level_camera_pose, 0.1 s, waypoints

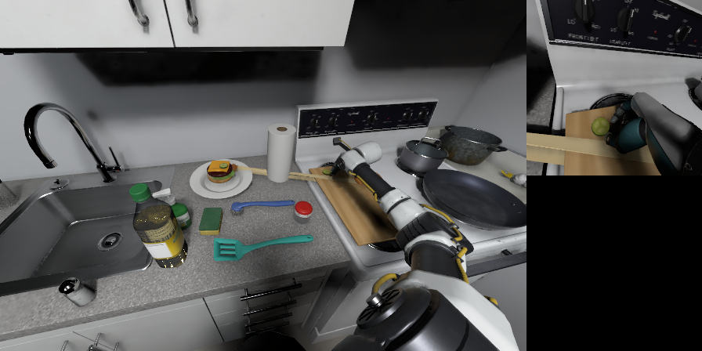R 316 514 678, -34 93 16, 42 -1 91, 11, tips 15 29 125, 15 65 125, 6 44 74, -10 40 66, -21 39 60. Base. Head -33 37. Camera 551, 1 63 78, 100 -1 0
R579628420466593516542499591011t500500500i500500500m500500500r500500500l500500500 B500500500 E500500

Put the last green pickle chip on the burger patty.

R576629421466593517543499590010l499500500 E501500
